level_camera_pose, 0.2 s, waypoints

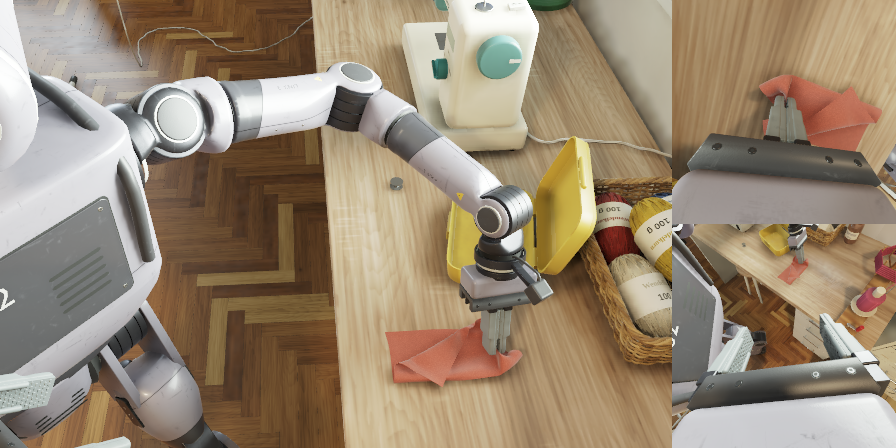R -213 518 288, 54 63 56, 77 -10 -63, 94. L 231 850 602, 4 94 -34, -98 -3 -21, 3. Camera 877, 0 71 70, 100 0 0
R447630322554563556577490437094 L558713401504594466402497479003

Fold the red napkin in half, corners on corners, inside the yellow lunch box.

R447629322 L558700401504594466402497480005
